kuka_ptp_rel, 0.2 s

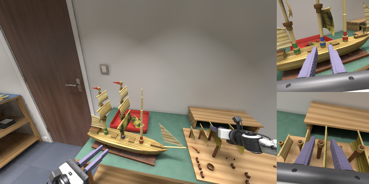R joints 89 76 -122 87 3 -25 -75, 603 -587 139, 82 -28 -50, -33 -95 0, 42. L joints 10 43 -38 103 -42 5 81, 545 106 146, 75 -66 -9, -66 -75 0, 30. Torso joints 390. Base. Camera 161 -14 624, 91 -14 -40, -15 -99 0

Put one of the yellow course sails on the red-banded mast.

R: PTP_REL {A1 -1.96, A2 -2.00, A3 0.85, A4 -2.83, A5 -1.55, A6 0.88, A7 2.46}
L: PTP_REL {A1 -0.13, A2 0.05, A3 0.10, A4 0.16, A5 -0.01, A6 -0.03, A7 -0.04}
